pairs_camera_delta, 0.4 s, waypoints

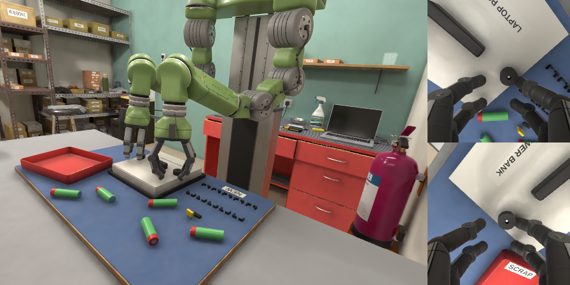R -253 30 702, -18 95 26, 19 29 -94, 38, tips 19 -25 147, 18 29 147, -18 25 146, -18 -25 146. L -111 79 579, -8 98 20, 99 6 10, 38, tips 17 29 147, 18 -26 147, -18 -25 146, -18 25 146. Base. Camera 314, 9 -96 -28

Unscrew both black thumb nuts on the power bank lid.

R: position x=+26 y=+8 z=-21 rotation rx=+0.3 ry=+0.2 rz=-0.4 grip=-8 index index_x=+0 index_y=-7 index_z=-1 middle middle_x=+0 middle_y=+0 middle_z=+0 ring ring_x=+0 ring_y=+0 ring_z=+0 | L: position x=+25 y=-6 z=+26 rotation rx=+0.2 ry=-0.4 rz=+0.0 grip=-7 thumb thumb_x=+2 thumb_y=-6 thumb_z=-1 index index_x=+0 index_y=+0 index_z=+0 middle middle_x=+0 middle_y=+0 middle_z=+0 ring ring_x=+0 ring_y=+0 ring_z=+0 | base forward=+0 left=+0 turn_left=+0.0
